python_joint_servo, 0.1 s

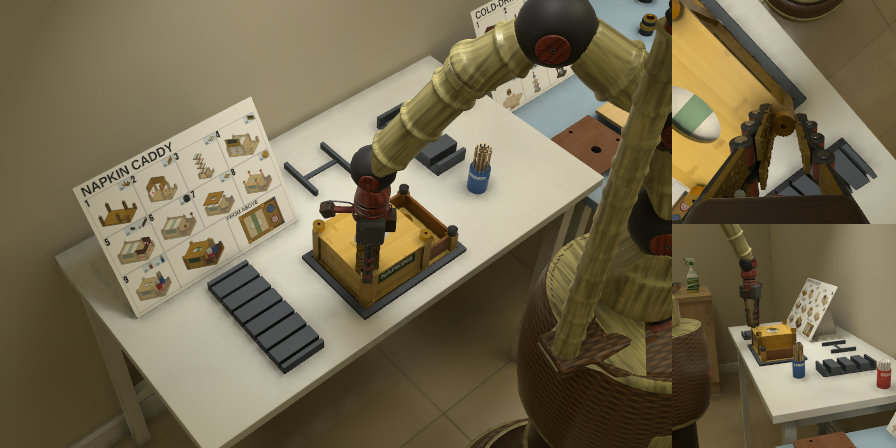R joints -53 11 39 99 0 30 168, 325 401 123, 0 1 -100, -91 41 0, 24. Torso joints 293. Base. Camera -621 863 1447, 61 -25 -75, -38 -92 0
arm.servo_j([-0.933, 0.197, 0.672, 1.733, 0.006, 0.524, 2.924])
arm.gripper.move(0.024)
torso.move(0.293)
base.move(0.000, 0.000, 0.000)

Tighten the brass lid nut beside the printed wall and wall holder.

arm.servo_j([-0.932, 0.199, 0.673, 1.732, 0.005, 0.525, 2.924])
arm.gripper.move(0.064)
